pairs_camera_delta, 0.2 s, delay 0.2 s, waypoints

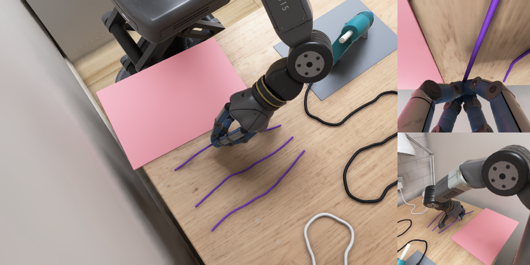R 41 13 617, -56 57 61, -10 68 -72, 0, tips 0 -5 121, 6 0 122, 0 5 127, -6 0 126. Camera 1515, 0 -32 -95

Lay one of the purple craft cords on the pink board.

position x=-10 y=-10 z=-28 rotation rx=+0.6 ry=+0.2 rz=+0.1 grip=+1 thumb thumb_x=+0 thumb_y=+10 thumb_z=-6 index index_x=-19 index_y=+0 index_z=-12 middle middle_x=+0 middle_y=-29 middle_z=-19 ring ring_x=+26 ring_y=+0 ring_z=-18
